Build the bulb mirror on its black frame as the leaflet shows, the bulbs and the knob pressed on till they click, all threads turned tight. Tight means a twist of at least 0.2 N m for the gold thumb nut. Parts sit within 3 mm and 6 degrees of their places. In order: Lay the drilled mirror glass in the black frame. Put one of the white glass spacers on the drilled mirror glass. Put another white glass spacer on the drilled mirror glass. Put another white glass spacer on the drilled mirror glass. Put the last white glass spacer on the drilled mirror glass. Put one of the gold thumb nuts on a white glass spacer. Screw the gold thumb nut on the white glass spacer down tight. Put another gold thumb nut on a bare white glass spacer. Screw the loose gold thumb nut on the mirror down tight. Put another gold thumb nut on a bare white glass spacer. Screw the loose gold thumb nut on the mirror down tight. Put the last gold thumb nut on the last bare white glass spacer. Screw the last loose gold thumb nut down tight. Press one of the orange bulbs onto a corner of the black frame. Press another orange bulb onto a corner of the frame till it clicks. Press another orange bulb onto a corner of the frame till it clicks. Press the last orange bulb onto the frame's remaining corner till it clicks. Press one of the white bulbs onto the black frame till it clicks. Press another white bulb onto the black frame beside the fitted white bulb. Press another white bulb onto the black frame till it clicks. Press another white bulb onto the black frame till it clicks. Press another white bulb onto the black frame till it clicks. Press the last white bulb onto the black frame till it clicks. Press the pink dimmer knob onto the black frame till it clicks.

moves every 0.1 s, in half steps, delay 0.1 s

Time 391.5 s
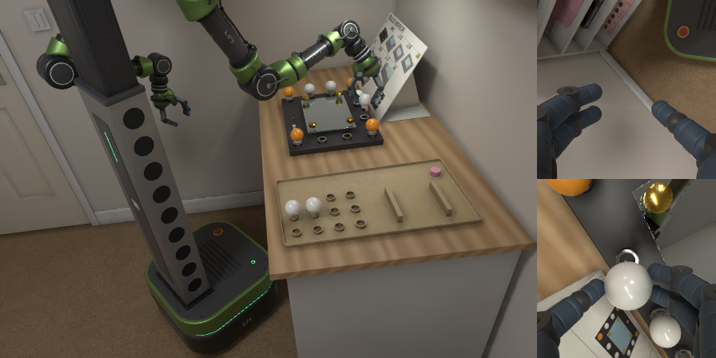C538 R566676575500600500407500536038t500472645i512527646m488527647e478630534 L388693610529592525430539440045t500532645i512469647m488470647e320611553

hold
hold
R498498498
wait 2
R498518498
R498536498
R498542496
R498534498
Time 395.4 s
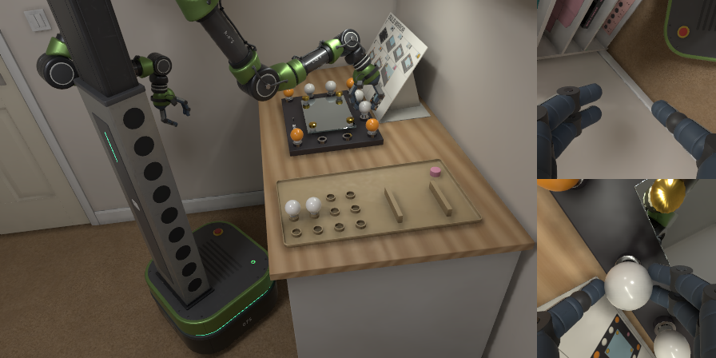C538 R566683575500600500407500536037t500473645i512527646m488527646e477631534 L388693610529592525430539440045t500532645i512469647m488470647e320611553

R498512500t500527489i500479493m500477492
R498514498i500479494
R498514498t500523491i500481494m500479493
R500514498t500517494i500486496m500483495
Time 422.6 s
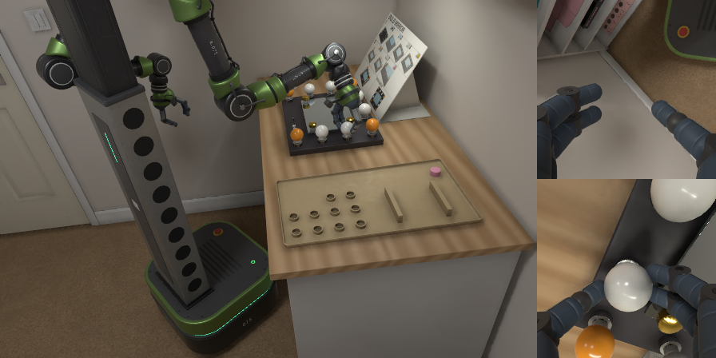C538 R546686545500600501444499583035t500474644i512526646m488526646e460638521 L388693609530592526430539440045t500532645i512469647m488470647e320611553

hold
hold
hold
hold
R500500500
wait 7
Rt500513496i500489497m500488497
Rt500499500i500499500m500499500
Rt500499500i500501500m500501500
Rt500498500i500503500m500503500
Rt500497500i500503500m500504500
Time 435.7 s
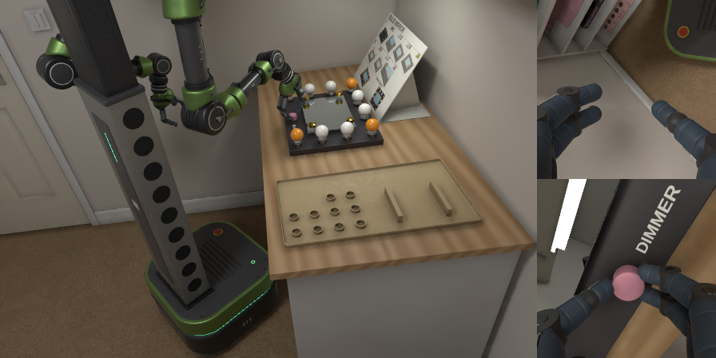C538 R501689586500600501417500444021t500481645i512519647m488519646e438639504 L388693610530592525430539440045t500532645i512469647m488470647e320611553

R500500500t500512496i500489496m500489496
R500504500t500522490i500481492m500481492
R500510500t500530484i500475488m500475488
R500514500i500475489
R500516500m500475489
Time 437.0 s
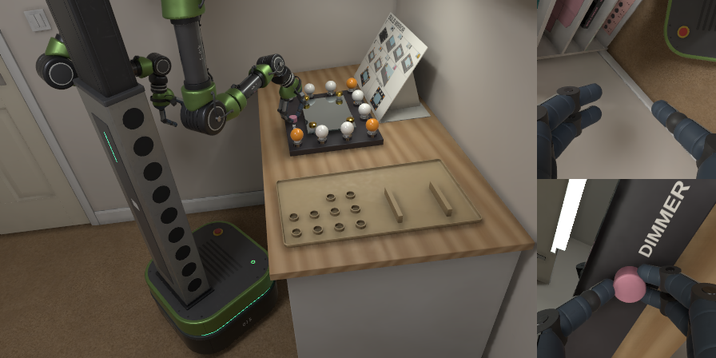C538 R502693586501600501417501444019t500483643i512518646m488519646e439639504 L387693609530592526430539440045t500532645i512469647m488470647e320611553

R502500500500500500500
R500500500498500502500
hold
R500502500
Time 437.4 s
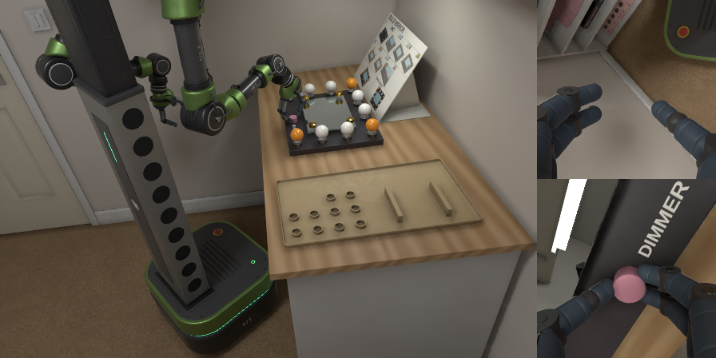C538 R501693586501600501417501444019t500482643i512518646m488519646e438639504 L388693609530592526430539440045t500532645i512469647m488470647e320611553

hold
R500502500500500500500
R500500500
hold
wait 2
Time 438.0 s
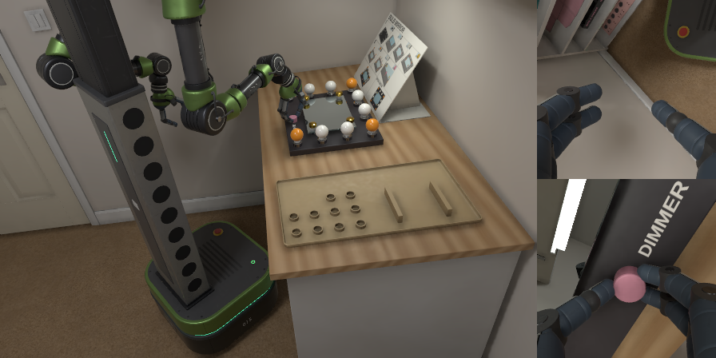C538 R501693586500600501417501444021t500481643i512519647m488520646e438639504 L388693609530592525430539440045t500532645i512469647m488470647e320611553

Rt500525488i500478491m500478491
Rt500511496i500490497m500490497
Rt500499500i500501500m500501500
Rt500498500i500502500m500502500
Rt500497500i500503500m500503500
Rt500497500i500503500m500503500
Rt500493501i500507500m500506500
Rt500493501i500506500m500505500
Rt500495501i500504500
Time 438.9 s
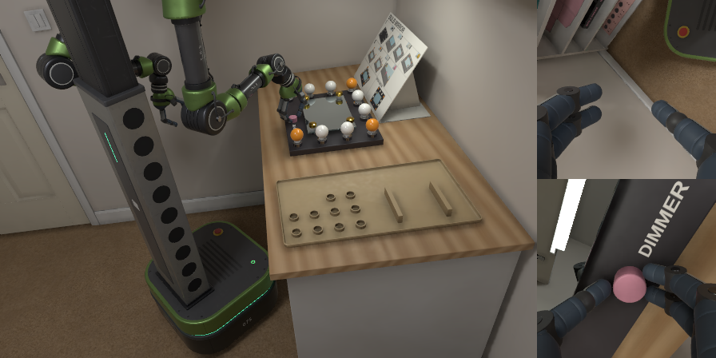C538 R502693586500600501417501444032t500476644i512525647m488525646e439639504 L388693610530592525430539440045t500532645i512469647m488470647e320611553

hold
R500498500t500499501
R500480498
R500456498t500501501i500497500m500498500
R513430491500504500500t500502500
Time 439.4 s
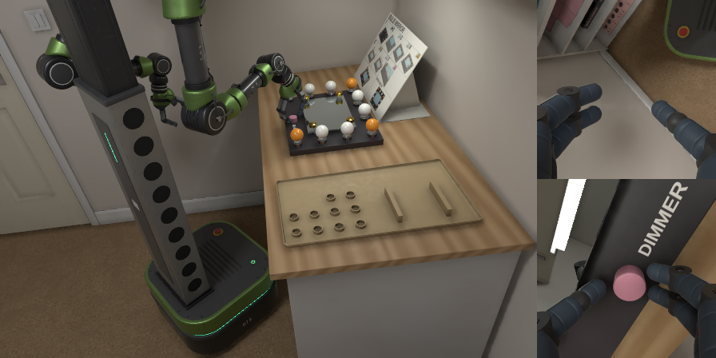C538 R502691586500600501417501444038t500472645i512527647m488527646e439639504 L388693610530592525430539440045t500532645i512469647m488470647e320611553

R530416483498512500500t500512497i500490498m500490498
R563428467498526500500t500501500i500499500m500499500
R596452454498538500500t500512496i500490497m500491498
R622476439498550502500t500497502i500502501m500502501
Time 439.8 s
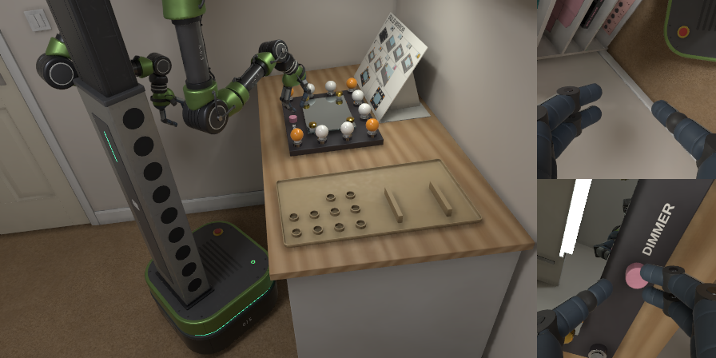C538 R507680583500600500413500451027t500478644i512521646m488522646e439639506 L388693609530592525430539440045t500532645i512469647m488470647e320611553

R638490433500556500500t500497501
R645496428500558500500
R645500426498558500500
R639500429498556498500
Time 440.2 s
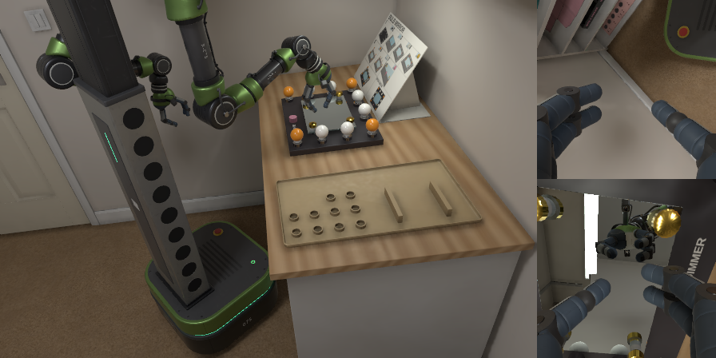C538 R531678571499600501402499482030t500476645i512522647m488523646e448639516 L388693610530592525430539440045t500532645i512469647m488470647e320611553

R628500436498552498500i500501500
R599508449498542498500
R571518464498528498500
R540520478498516498500
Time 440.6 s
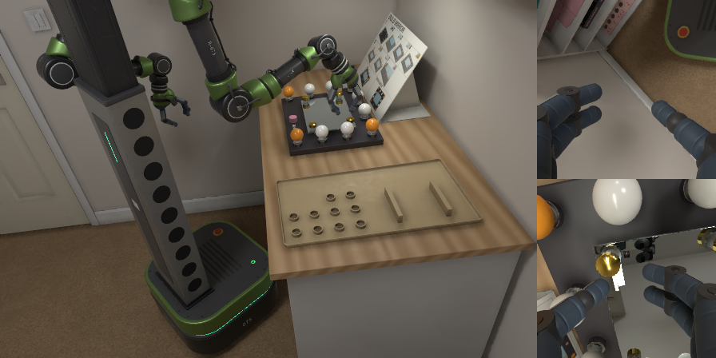C538 R547679563499600500400499505031t500476645i512523647m488523646e456638520 L388693610529592525430539440045t500532645i512469647m488470647e320611553

hold
hold
hold
hold
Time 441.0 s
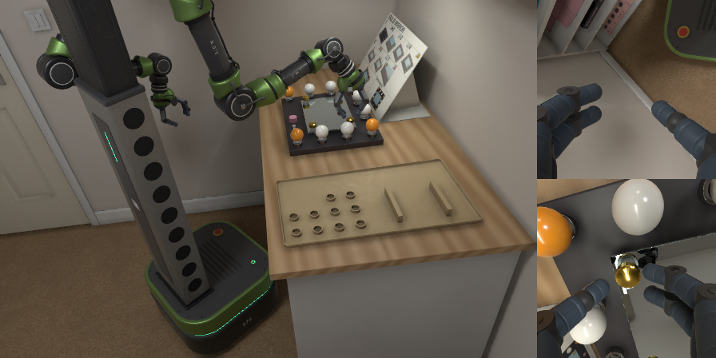C538 R551681561500600499400500510031t500476645i512523647m488523646e459638521 L388693610529592525430539440045t500532645i512469647m488470647e320611553

R500512500502502500500
R500524500
R498530500
R498530500
R498524500
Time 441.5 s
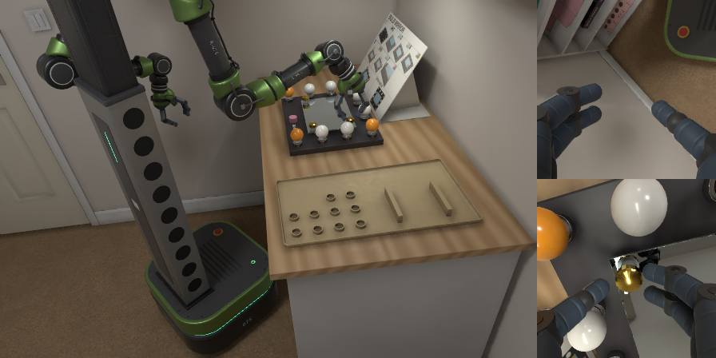C538 R551684561500600500401500511031t500476645i512523647m488523646e459638521 L388693610529592525430539440045t500532645i512469647m488470647e320611553

R500516500
hold
hold
hold
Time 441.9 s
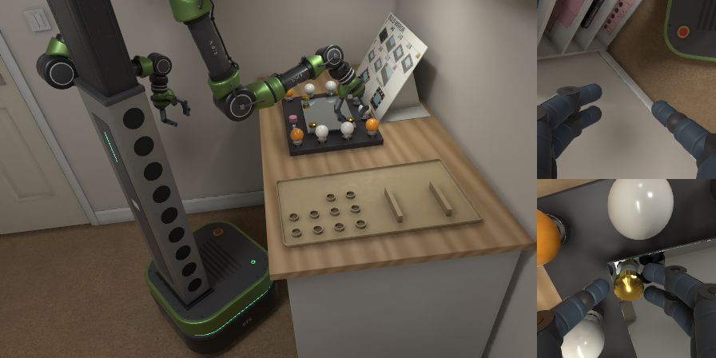C538 R551687561500600500401500511031t500476645i512523647m488523646e459638521 L388693610529592525430539440045t500532645i512469647m488470647e320611553

Rt500503500i500496500m500496500
Rt500504500i500495500
Rt500504500i500495500m500495500
Rt500504500i500495500m500495500
Rt500504500i500495500m500500501
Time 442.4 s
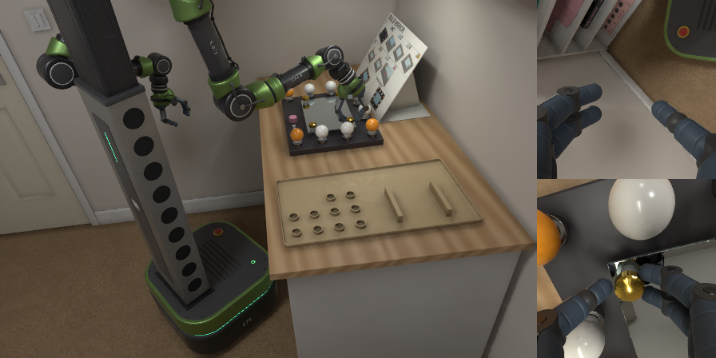C538 R551687561500600500401500511023t500479645i512519647m488520647e459638521 L388693610529592525430539440045t500532645i512469647m488470647e320611553

Rt500504500i500498500m500501500
Rt500504498i500495498m500495498
Rt500515494i500487495m500485495
Rt500517492i500485494m500483494
Rt500518492i500484494m500483494
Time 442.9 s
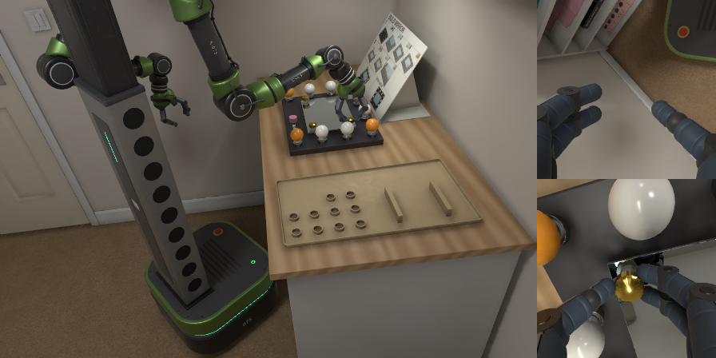C538 R551687561500600500401500511019t500482645i512517647m488518646e459638521 L388693610529592525430539440045t500532645i512469647m488470647e320611553

Rt500520491i500483493m500483493
hold
R498498498500502498500t500520490i500482492m500483493
R498498498500514498500t500521490
R498496498500528498500m500482493
R500496498500540500500t500522490
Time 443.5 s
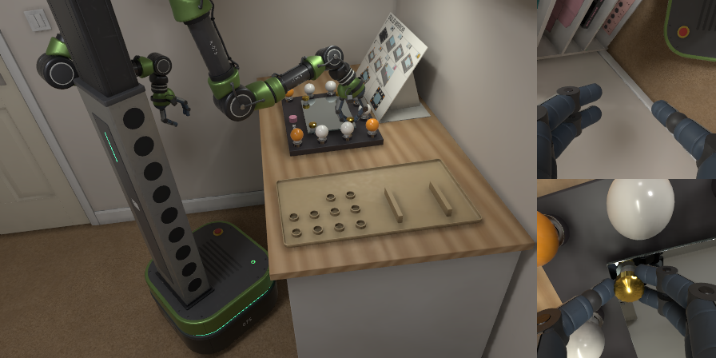C538 R551687561500600500401500513016t500483644i512516646m488517646e459638521 L388693610529592525430539440045t500532645i512469647m488470647e320611553

R500496498500542500500t500522489i500482493m500481493
R500496500500534498500t500520491i500484494m500483494
Rt500521490i500483493m500482493
Rt500524488i500481492m500479491
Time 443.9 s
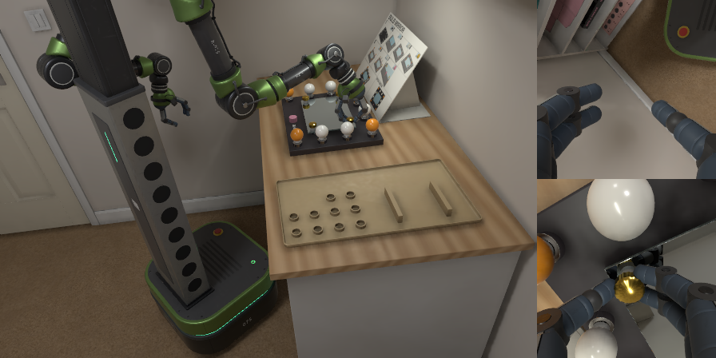C538 R551688561500600500406499534015t500484644i512515646m488517646e461637523 L388693610529592525430539440045t500532645i512469647m488470647e320611553

Rt500526486i500479491m500477490
hold
hold
R498496500500512500500
R498496500500524500500
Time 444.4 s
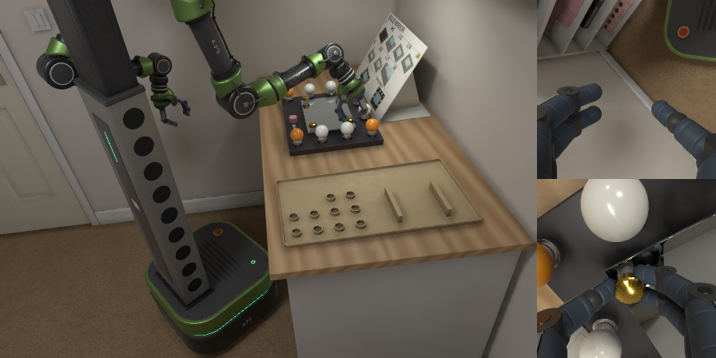C538 R551688561500600500407500536014t500484644i512514646m488517646e461637523 L388693609529592525430539440045t500532645i512469647m488470647e320611553

R498496500500524500500
hold
hold
hold
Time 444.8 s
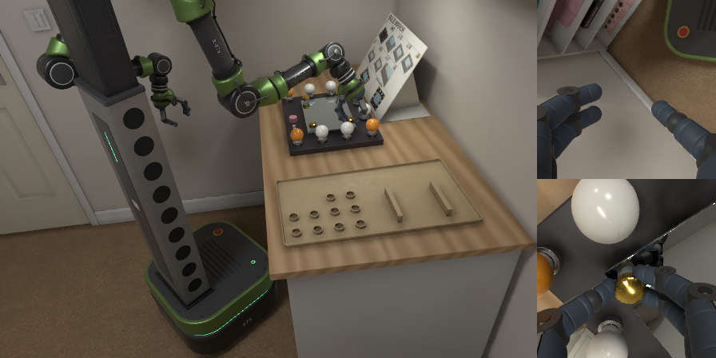C538 R551688561499600500411499545014t500484644i512514646m488517646e462637524 L388693609529592525430539440045t500532645i512469647m488470647e320611553

hold
Rt500520491i500485494m500482493
Rt500507497i500495498m500494498
Rt500499500i500501500m500501500
Rt500498500i500502500m500502500
R500496502t500497500i500503500m500503500
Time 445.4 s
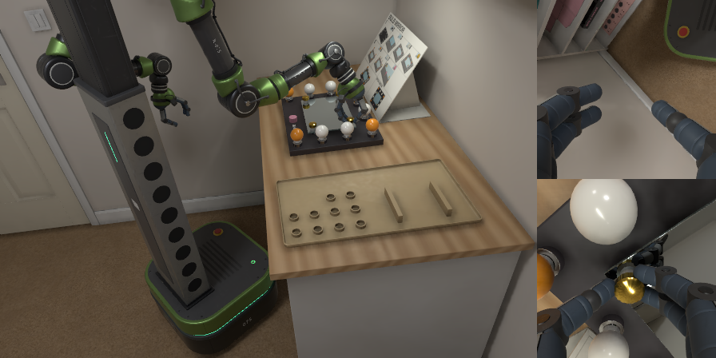C538 R551687561500600500411499546018t500482644i512515646m488519646e462637524 L388693609529592526430539440045t500532645i512469647m488470647e320611553

Rt500496500i500504500m500503500
Rt500492501i500509500m500507500
Ri500510500m500506500
Ri500509500m500504500
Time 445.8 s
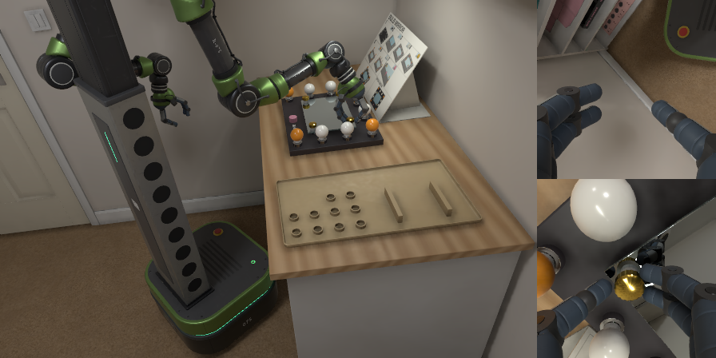C538 R551687561500600500411500546029t500476645i512522646m488523647e462637524 L388693610529592525430539440045t500532645i512469647m488470647e320611553

Ri500503500
R498494498t500497500i500501500m500502500
R498468498
R498434498
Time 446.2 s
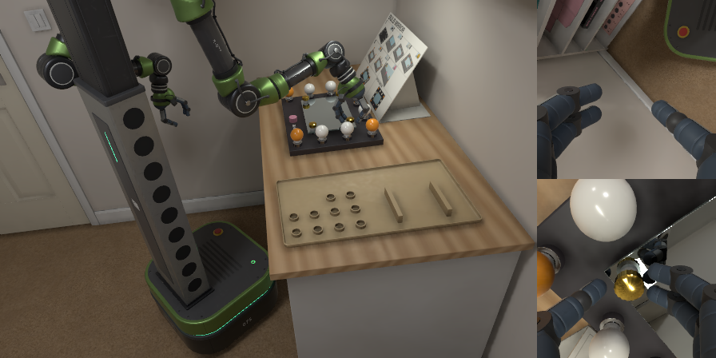C538 R551687561500600500411500546038t500472645i512528646m488527647e463637524 L388693610529592525430539440045t500532645i512469647m488470647e320611553

R498400500
R498382500
R498382500
R498396498
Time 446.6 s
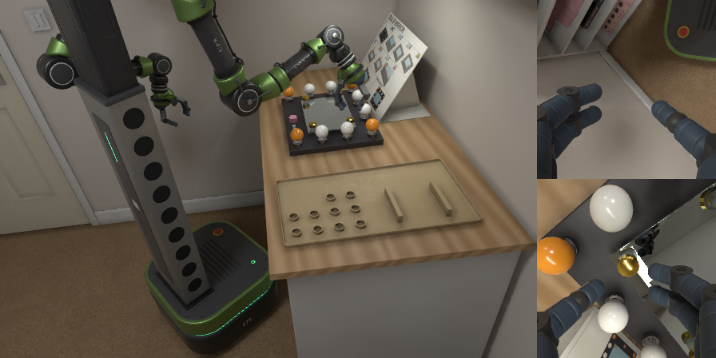C538 R551672561500600501411500546040t500471645i512528646m488528647e464637525 L388693610529592525430539440045t500532645i512469647m488470647e320611553

R498430498
hold
hold
hold
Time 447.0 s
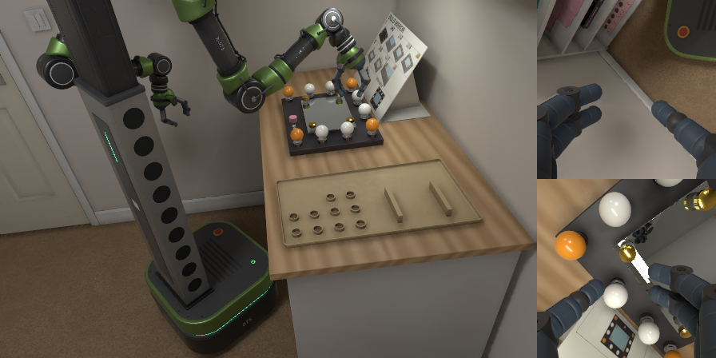C538 R551661561500600501411500546040t500471645i512528646m488528647e467636526 L388693610529592525430539440045t500532645i512469647m488470647e320611553

hold
hold
hold
hold
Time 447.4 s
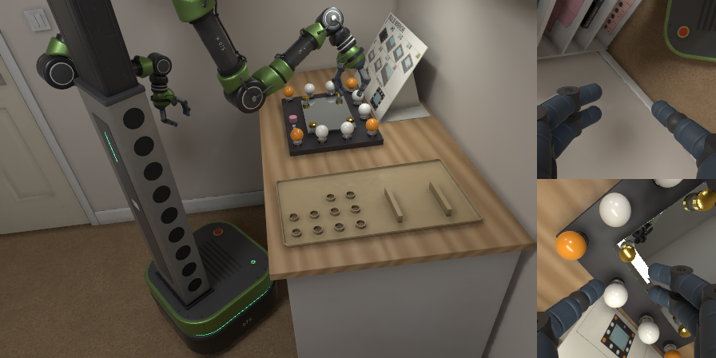C538 R551661561500600500411500546040t500471645i512528646m488528647e467636527 L388693610529592525430539440045t500532645i512469647m488470647e320611553

R498498498
hold
hold
hold
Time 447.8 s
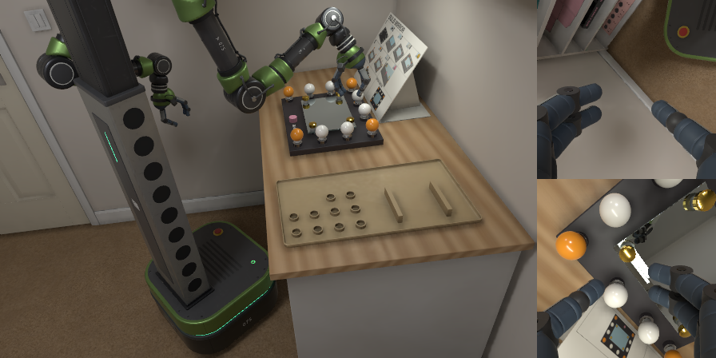C538 R551661561500600500411500546040t500471645i512528646m488528647e467636527 L388693610529592525430539440045t500532645i512469647m488470647e320611553

hold
R498498500
done
